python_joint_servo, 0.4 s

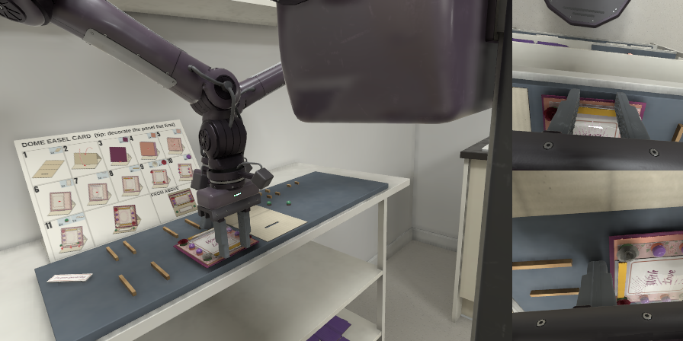R joints 82 15 -109 84 -50 1 67, 468 58 940, 0 34 -94, -100 -3 0, 0. L joints 97 22 -127 121 -57 -12 6, 316 86 947, 0 0 -100, -2 100 0, 40. Torso joints 863. Base. Camera -128 386 1221, 75 -62 -24, -65 -75 -8
right.servo_j([1.425, 0.257, -1.894, 1.465, -0.875, 0.022, 1.171])
right.gripper.move(0.000)
left.servo_j([1.694, 0.379, -2.212, 2.120, -0.997, -0.201, 0.099])
left.gripper.move(0.040)
torso.move(0.863)
base.move(0.000, 0.000, 0.000)

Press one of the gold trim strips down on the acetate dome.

right.servo_j([1.412, 0.257, -1.899, 1.468, -0.865, 0.008, 1.169])
left.servo_j([1.684, 0.376, -2.217, 2.092, -0.988, -0.199, 0.077])
